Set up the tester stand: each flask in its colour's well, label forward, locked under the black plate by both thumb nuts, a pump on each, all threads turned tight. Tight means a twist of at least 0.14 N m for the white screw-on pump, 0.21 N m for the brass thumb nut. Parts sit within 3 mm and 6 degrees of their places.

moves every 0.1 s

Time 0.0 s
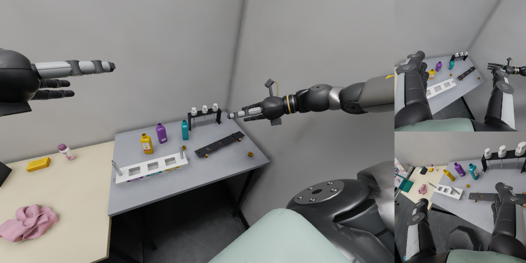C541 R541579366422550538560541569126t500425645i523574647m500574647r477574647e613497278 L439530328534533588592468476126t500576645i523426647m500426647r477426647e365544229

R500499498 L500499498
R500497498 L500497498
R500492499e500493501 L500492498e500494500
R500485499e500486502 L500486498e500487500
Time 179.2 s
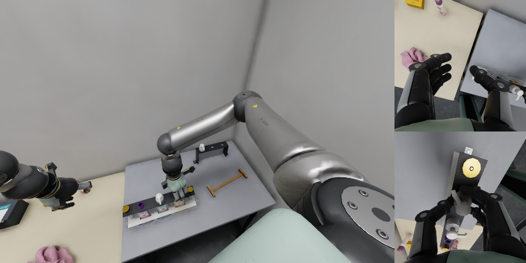C541 R478666334500600500552500415028t500481644i523508643m500527647r477514645e541562350 L389636315483594530585498552035t500528644i523475647m500475646r477475646e370533234

R501500499500552500500t500516494i500501500
R501499499500553500500m500480494r500494498
R500499499500553500500t500515494r500495498e501507499
R500500498500553500500e497503499
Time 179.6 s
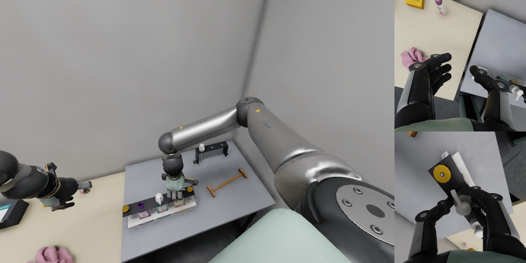C541 R478666334500600500476500403029t500481644i523509643m500527647r477513645e543566350 L389636315483594530585498552035t500528644i523475647m500475646r477475646e369533234

R499499498500553500500t500515495e495496500
R499499498500553500500r500496499e496497500
R499499498500552500500
R499499498500552500500i500501500m500482495r500497499e498499500
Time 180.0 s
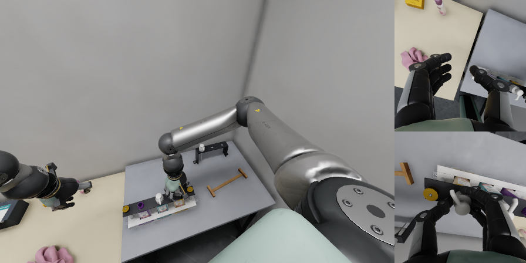C541 R478666334500600500413500450029t500479645i523509643m500526647r477513645e543567350 L389636315483594530585498552035t500528644i523475647m500475646r477475646e369533235

R499500498501552500500e495497500
R499500499501553500500t500515494i500502500m500483495
R499499498500552500500r500497499e498500500
R499500499500553500500t500514495e495497500
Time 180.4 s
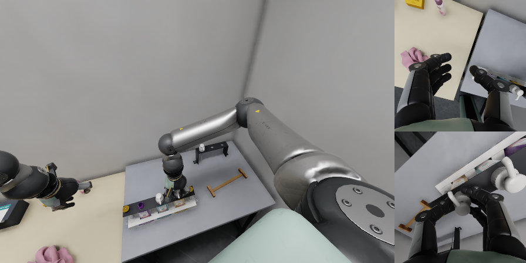C541 R478666334500600500401500517029t500479645i523510643m500526647r477514645e543566350 L389636315483594530585498552035t500528644i523475647m500475646r477475646e369533235

R500500500500553500500t500515495
R501499500500541500500t500516494i500499500m500482495r500495499
R500499499500520500500
hold
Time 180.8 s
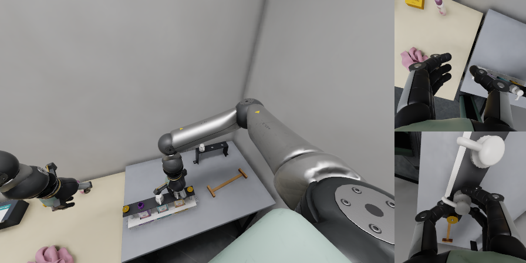C541 R478666333500600500431500573029t500480645i523510643m500526647r477511645e543568350 L389636315483594530585498552035t500528644i523475647m500475646r477475646e369533235

Rr500500501
hold
Rt500507498m500491498r500501500
Rt500499500m500499500r500500499
Ri500501500m500501500
Rr500501500
Rt500500499i500502500m500501500r500502500
Ri500503500m500501500 L501499499
Rt500496500i500507501m500505500r500507501
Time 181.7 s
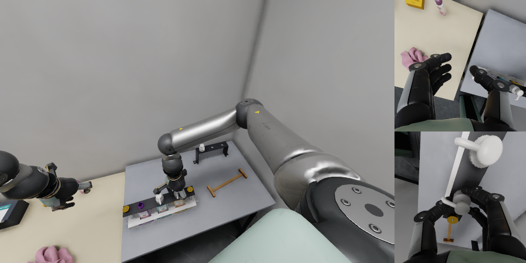C541 R478666333500600500433500574034t500477645i523511643m500528647r477511644e543568350 L389636315483594530585498552035t500528644i523475647m500475646r477475646e370533235

Rt500493500i500514502m500506499r500516501
Rt500492500i500513502m500504499r500516501
R501500499t500496500i500510502m500500499r500510501
Rt500499500m500498500
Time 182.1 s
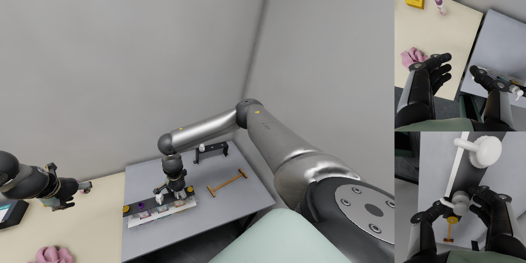C541 R478666333500600500433500574044t500471645i523523645m500533647r477525646e543568350 L389636315483594530585498552035t500528644i523475647m500475646r477475646e370533235

Ri500503501m500497500
R501499499500488500500m500497500
R501499500500467500500m500497500e495491501
R501499500500464500500t500503500i500497500m500497500r500497500
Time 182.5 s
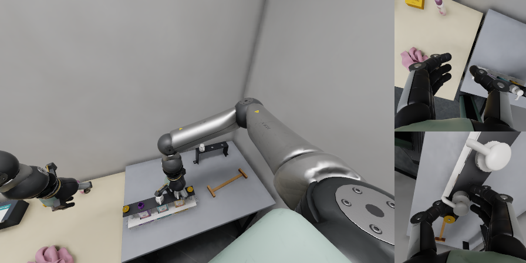C541 R478667333500600500423500564042t500471645i523527646m500530647r477527646e542566350 L389636315483594530585498552035t500528644i523475647m500475646r477475646e370533235

R501499500500481500500t500505500i500495500m500495500r500496500
R501499499500495500500m500495500
Rt500504500m500495500r500497500
Ri500499500m500499500r500499500
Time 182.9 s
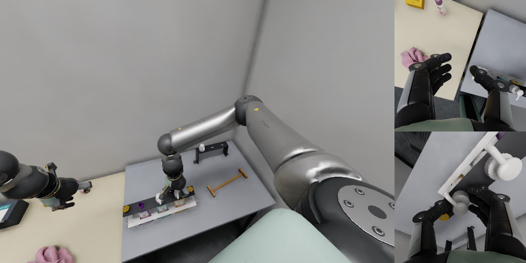C541 R478666334500600500409500542033t500475645i523522646m500525647r477523646e542565350 L389636315483594530585498552035t500528644i523475647m500475646r477475646e370533234

Rt500509497i500496499m500496499r500496499
Rt500515495i500493498m500493498r500494498
hold
R501499499500496500500t500511496i500495499m500490497r500495499
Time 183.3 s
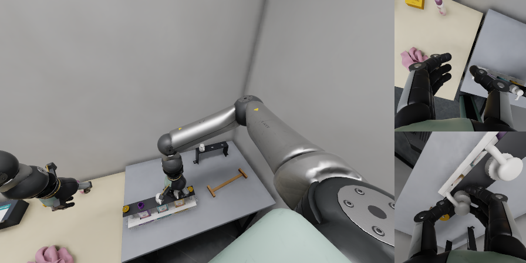C541 R478666334500600500409500542030t500479644i523517645m500526647r477519645e542565350 L389636315483594530585498552035t500528644i523475647m500475646r477475646e370533235

R500499500500489500500t500508498i500499500m500492498r500498500
R500499500500488500500t500503499m500495499r500500501
Rt500499500i500502500m500499500r500502500
Rm500501500r500502500
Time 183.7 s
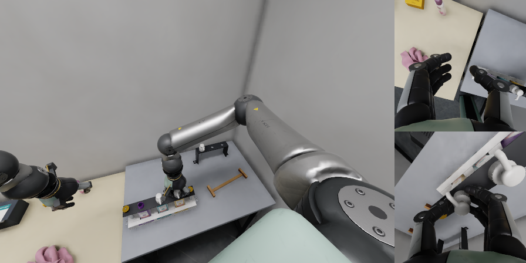C541 R478666334500600500405500530032t500477644i523516645m500527647r477518645e542564350 L389636315483594530585498552035t500528644i523475647m500475646r477475646e370533235

Ri500502500r500502500
Rt500500499i500502500m500501500r500503500
Rt500499500i500503500m500502500
Rt500495500i500506500m500505500r500506500
Rt500492500i500510501r500508501
Rt500491501m500503500
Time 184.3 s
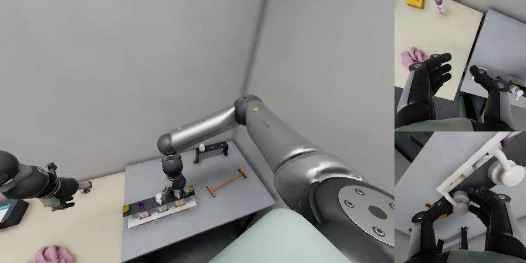C541 R478666334500600500405500530040t500473644i523523645m500531647r477524645e542564350 L389636315483594530585498552035t500528644i523475647m500475646r477475646e370533235

Rt500495501i500507502m500500499r500505502
Ri500504501m500498500r500503501
hold
Rr500501500
Rr500501500
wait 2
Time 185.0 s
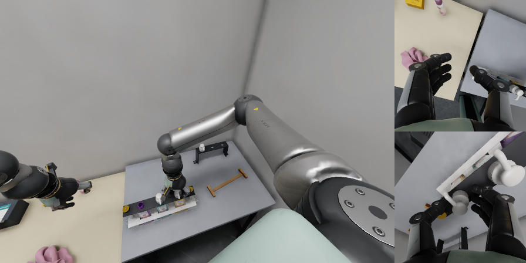C541 R478666334500600500405500530044t500468645i523530646m500530647r477530646e542564350 L389636315483594530585498552035t500528644i523475647m500475646r477475646e370533234

R501483500
R502466502501501501500e503474502
R507463514506509505500e517466503
R514470528510517508500i500501500m500501500r500501500e532476501 Le501502502
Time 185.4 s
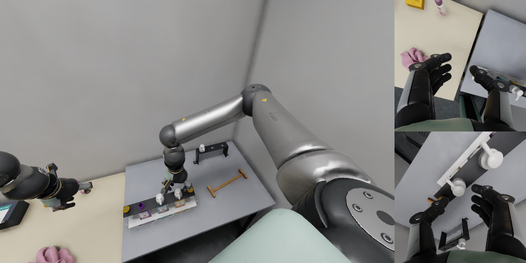C541 R480655338496600506408494538044t500468645i523530646m500530647r477530646e546555351 L389636315484594530585498552035t500528644i523475647m500475646r477475646e370533235

R522484542512525512500e546493500
R525497552513530515500e552503496
R526504556510531513500
R525505557506532511500
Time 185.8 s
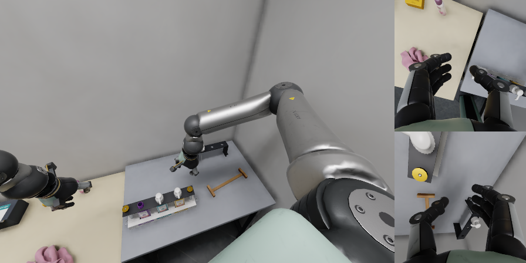C541 R489652361484595526436470571045t500468645i523531646m500531647r477530646e565554349 L388635315483594530585498552035t500528644i523475647m500475646r477475646e369533234

R524504557501532509500
R524504557497532507500
R523503556492531504500e498501500
R523504556487531501500
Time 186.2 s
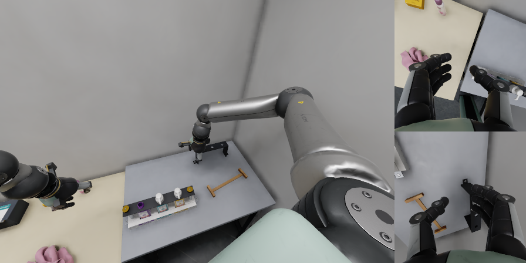C541 R500655387489596525479473594045t500468645i523531646m500531647r477530646e573557348 L389636315483594531585498553035t500528644i523475647m500475646r477475646e369533235

R519502550485527499500
R516503540484523497500e458499508
R512501532486519497500e452497508
R509499526490515496500
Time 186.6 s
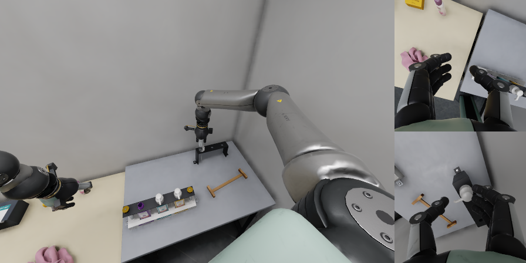C541 R507656403498600504511496599045t500468645i523531646m500531647r477530646e558556350 L389636314483594530585498552035t500528644i523475647m500475646r477475646e370533234

R507498516493510497500
R504498506
hold
hold
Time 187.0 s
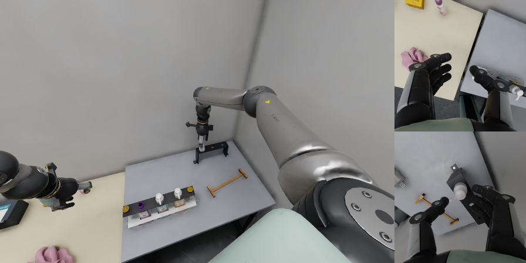C541 R508656407500600500517500599045t500468645i523531646m500531647r477530646e550558351 L389636314483594530585498552035t500528644i523475647m500475646r477475646e370533234

hold
hold
hold
hold
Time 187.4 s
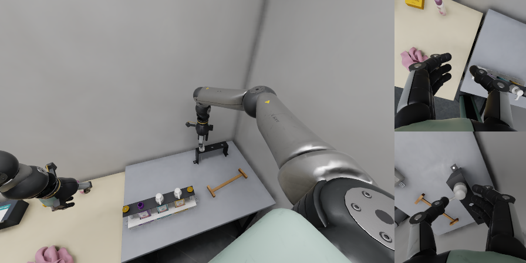C541 R508656407500600500516500599045t500468645i523531646m500531647r477530646e549558351 L389636314483594530585498552035t500528644i523475647m500475646r477475646e370533234

hold
R500499497
hold
hold
hold
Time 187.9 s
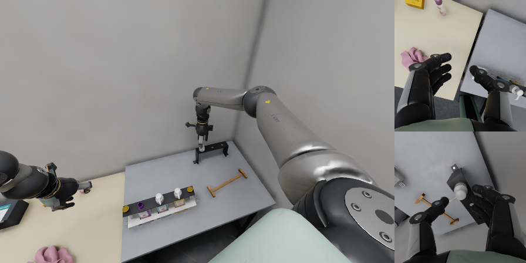C541 R508656407500600500516500599045t500468645i523531646m500531647r477530646e549558351 L389636314483594530585498552035t500528644i523475647m500475646r477475646e369533234

R500508498i500499500m500499500r500499500
R500517499
R501521499500500499500
R501521498t500502500i500499500m500498500r500499500
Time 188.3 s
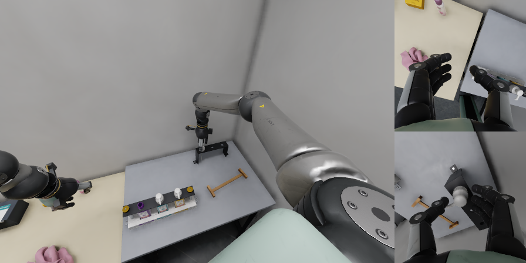C541 R508663407501600500517500599044t500468645i523530646m500530647r477530646e547562350 L389636314483594530585498553035t500528644i523475647m500475646r477475646e370533234

R500517498t500506500i500495500m500495500r500495500
R500513498t500509500i500492500m500495500r500492500
R501506498t500505500i500495500m500495500r500495500
Rt500505500i500495500m500495500r500495500
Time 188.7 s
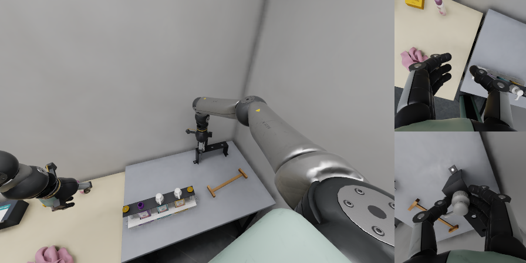C541 R508668407501600500516500599033t500474645i523524646m500525647r477524646e545565350 L389636314483594530585498552035t500528644i523475647m500475646r477475646e370533234

Rt500502500i500496500m500495500r500496500
Rt500512496i500495499m500494498r500495499
Rt500524490i500490497m500488496r500490497
Rt500528487i500488495m500485494r500488495
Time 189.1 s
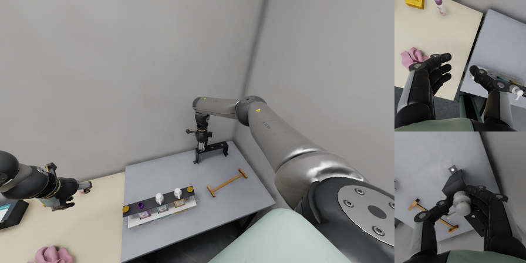C541 R508668407501600500516500599029t500480643i523516645m500527647r477516645e545565350 L389636314483594530585498552035t500528644i523475647m500475646r477475646e370533234

R501496498t500520492i500493497m500484495r500493497
R501483500t500517494i500496499m500479494r500494498
R501466500t500514495i500500501r500495499
R501449499t500512496i500501501m500479494r500496499e508471502
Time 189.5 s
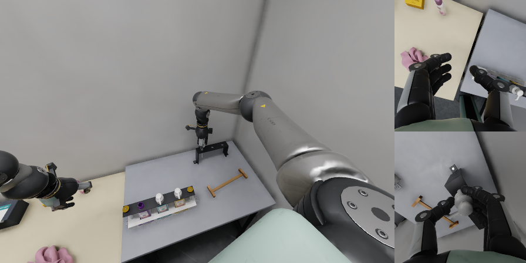C541 R508659407501600500516500599029t500482643i523511643m500528647r477516645e547561350 L389636314483594530585498552035t500528644i523475647m500475646r477475646e370533234

R500440497500499500500t500509497i500503501m500485496r500497499e507465502
R497441493501491501500t500509497i500503501
R493452488503479501500t500508497i500503501m500487497r500498500e513470498
R487471482507465501500t500508498m500484496r500499500e517472496
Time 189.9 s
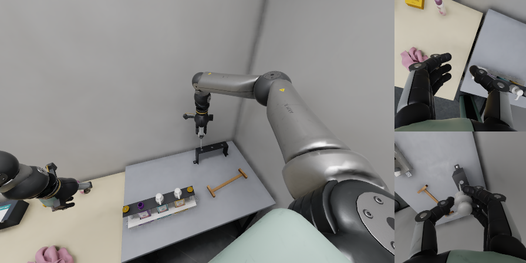C541 R505636404499600505494495600029t500481644i523514644m500528647r477516645e555547350 L389636314483594530585498552035t500528644i523475647m500475646r477475646e369533234

R482489476509454501500t500507498i500502501m500483496e518481496
R482498473510450500500m500484496
R481498474511449499500t500507498m500487497r500499500
R481498473512449497500t500506498i500501500m500489497r500501500
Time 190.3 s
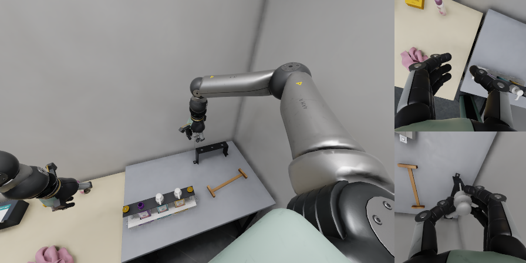C541 R498635394493598516434483573029t500480644i523515645m500527647r477516645e564540348 L389636315483594530585498552035t500528644i523475647m500475646r477475646e369533234

R481497473512450495500
R480497472512448493500t500505498i500502500
R480498473511448492500m500487496e494489499
R479498473511448491500
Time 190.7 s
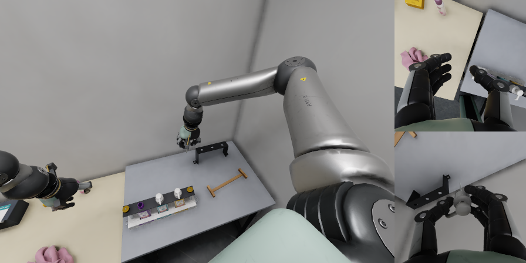C541 R488634382485595526401487492030t500479644i523517645m500526647r477517645e565537348 L389636315483594530585498552035t500528644i523475647m500475646r477475646e369533235

R479497473511449490500t500507498i500499500r500499500
R479498472511448488500t500510497i500498500m500487497r500498500
R480498473511448487500t500511496
R479497473510448488500i500498499m500486496r500497499
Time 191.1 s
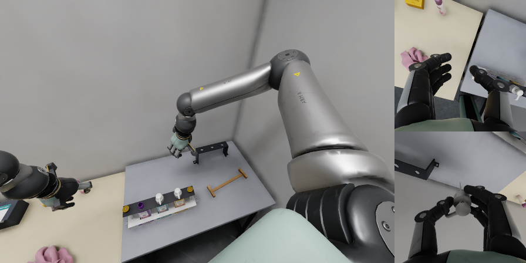C541 R478634370481594529436510424029t500479644i523515645m500526647r477516645e559533348 L389636315483594530585498552035t500528644i523475647m500475646r477475646e370533235

R479497472510447487500t500511497i500498500m500485496
R481497473510448487500t500509497i500499500e481499501
R480497473509448488500
R479498473509448487500t500508498i500501500m500487497r500499500
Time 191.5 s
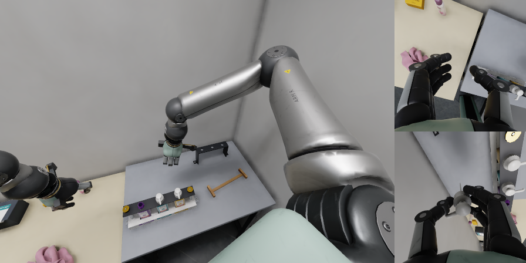C541 R469633359477594526511529405029t500479644i523514645m500526647r477516645e551531348 L389636315483594530585498552035t500528644i523475647m500475646r477475646e370533235

R480498474510448487500m500488497
R479497473509448487500t500507498e469486494
R479497473508449487500t500507498i500501501e467485492
R480497474508448487500t500506498r500499500e466486490
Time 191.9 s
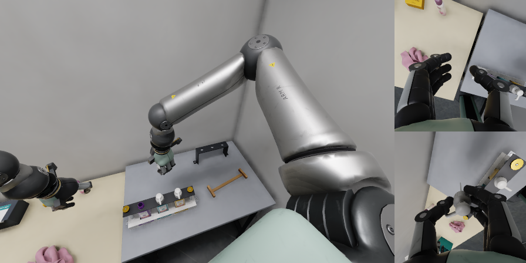C541 R460632347479595521580529448030t500479645i523516645m500526647r477516645e538525345 L389636315483594530585498553035t500528644i523475647m500475646r477475646e370533235

R480497474507448487500i500501500r500501500
R480497474505448487500i500501500m500490498
R480497474504449487500t500505499
R479497475503448488500m500488497e464488482
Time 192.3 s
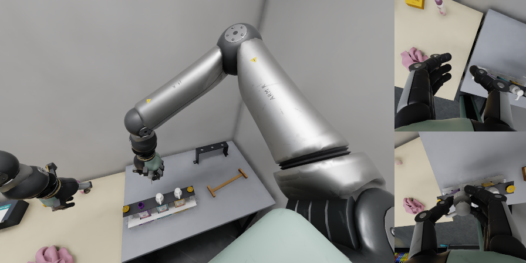C541 R450631336485598514597512523030t500479645i523516645m500526647r477517645e524519340 L389636315483594530585498552035t500528644i523475647m500475646r477475646e370533235

R480498475501448488500t500506499e463489479
R481498475500449488500t500507498r500499500
R481497475498449489500
R482497477497451491500t500506498m500490498
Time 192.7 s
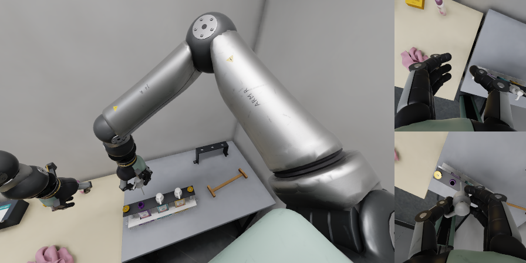C541 R442631326495600505553499584030t500478645i523517645m500526647r477516645e508514330 L389636315483594530585498553035t500528644i523475647m500475646r477475646e370533235

R484499480496457493500
R490504485497470496500r500501500
R496508492498483498500t500505498m500491497
R500507497499492500500t500505499m500491498
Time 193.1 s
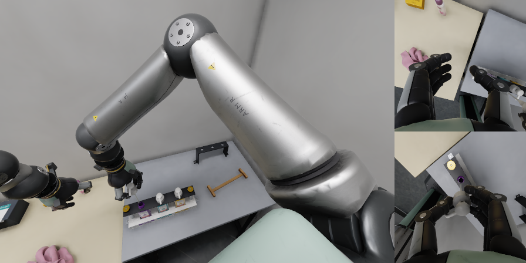C541 R438633321501600500518500598030t500478645i523517645m500526647r477517645e499515324 L389636315483594531585498552035t500528644i523475647m500475646r477475646e370533235

R501502499
Rt500506498m500489497
hold
hold
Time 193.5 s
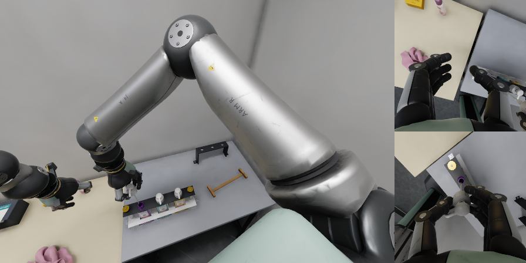C541 R437633320500600500516500599030t500478645i523517645m500525647r477517645e499515324 L389636315483594530585498552035t500528644i523475647m500475646r477475646e370533235

hold
hold
Rt500507498r500499500
R503500501m500489497
Rt500508498
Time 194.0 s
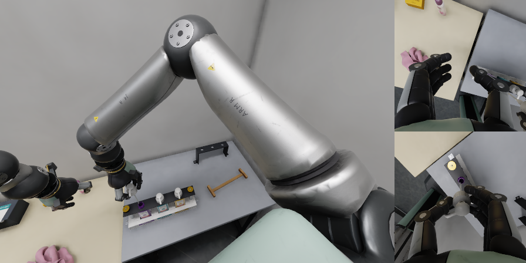C541 R437633320500600500516500599030t500478645i523517645m500525647r477517645e499515324 L389636315483594531585498552035t500528644i523475647m500475646r477475646e370533235

R502499500500500499500
hold
hold
R502509501t500506498m500490497e498511506 L493499511501497499500
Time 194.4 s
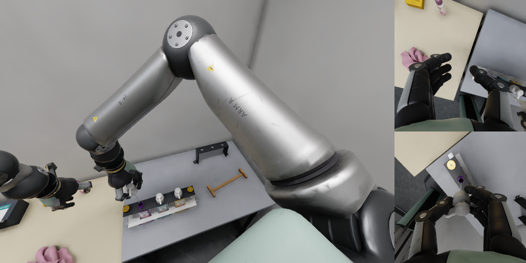C541 R437633321501600500516500599030t500478645i523517645m500525647r477516645e499515324 L389636315483594531585498552035t500528644i523475647m500475646r477475646e370533235

R503520501e497522511 L485499523502493499500
R502529501t500505498r500501500e494530511 L485499525502493498500
R501531500501500500500e492529507 L488499520502494498500
R501527497e493525505 L494498511
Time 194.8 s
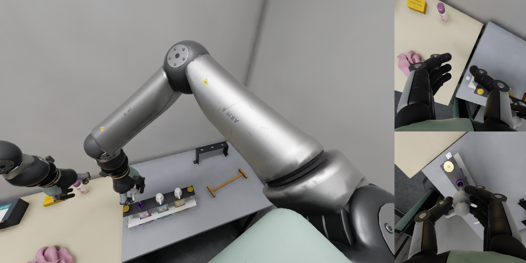C541 R437643321501600500516500599030t500478645i523517645m500525647r477517645e496526327 L383636323483594531580495559035t500528644i523475647m500475646r477475646e371534239

R502518496502499500500t500508498m500489497r500499500e496521505
R502509497t500510498i500499500m500488497r500498500e498515504
Rt500510497i500498500e499505501
hold
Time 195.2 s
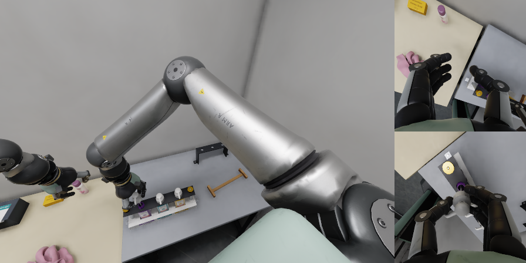C541 R438650321501600502515498599029t500478645i523516645m500525647r477516646e496532329 L382636325483593532579494561035t500528644i523475647m500475646r477475646e372535239

Rt500507498i500499500m500489497 L501500500
Rt500506499i500501501m500490498r500500499
Rt500505499i500502500m500491498r500501500
Rt500504499i500503500m500492498r500502500
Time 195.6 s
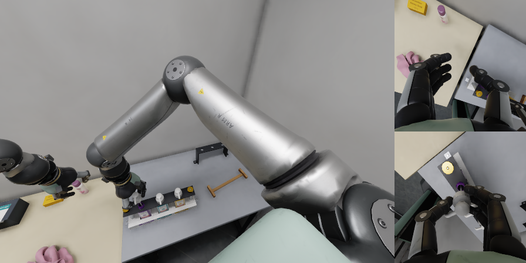C541 R438650321501600502515498599030t500478645i523516646m500526647r477516645e495531329 L382636325483593532579494561035t500528644i523475647m500475646r477475646e372535239

Rt500503499r500502501
Rm500493499
Rt500504499m500491498
Rt500506498r500499500 L502499500
Ri500499500m500490498 L503498500
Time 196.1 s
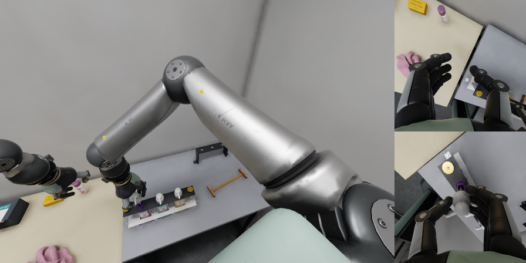C541 R438650321501600502515498599030t500477646i523518646m500525647r477518646e495531329 L382636325483593532579494561035t500528644i523475647m500475646r477475646e372535239

hold
hold
Rm500492498
hold
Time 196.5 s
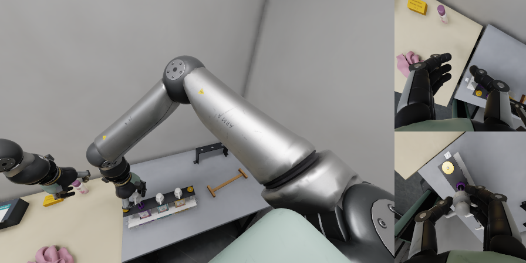C541 R438650321501600502515498599030t500478645i523517646m500525648r477517646e495531329 L382636325483593532579494561035t500528644i523475647m500475646r477475646e372534239

R501505500t500504499i500501501r500501500
R501516500500499500500
R501524500i500501500e492523500
R500525501e495528503
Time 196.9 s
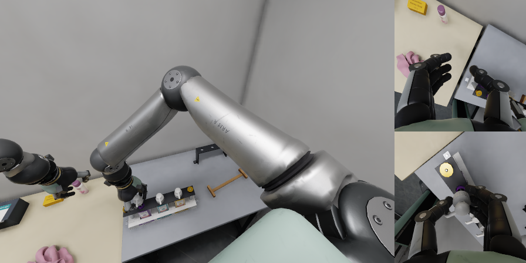C541 R437658321502600502514498599030t500478645i523518646m500525648r477518646e494536329 L382636325483593532579494561035t500528644i523475647m500475646r477475646e372534239

R501522500500500500500e497525503
R502514499e498516501
R502509499m500491497e498511500 L502499499
R502508499t500505498
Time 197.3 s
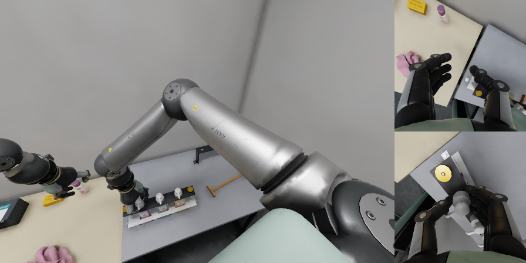C541 R437664321502600502514498599030t500477645i523518646m500525647r477518646e493544330 L382635325483593532579494561035t500528644i523475647m500475646r477475646e372534239

R502506499i500499500
Rt500506498m500491498r500499500
Rt500508498i500498500m500489498r500498500
Rt500510497i500497499m500488497r500497499
hold
Rm500489497
Rt500508498m500490498
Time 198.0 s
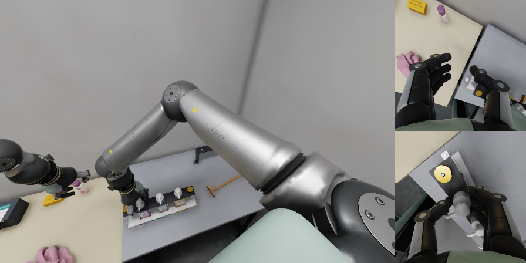C541 R437665321502600502514498599029t500478645i523515645m500525647r477516645e493545330 L382636325483593532579494561035t500528644i523475647m500475646r477475646e372535240

R502501500500512500500i500501500
R501501501500533501500m500488497
R501501501500547501500t500507498
R502501501500553501500
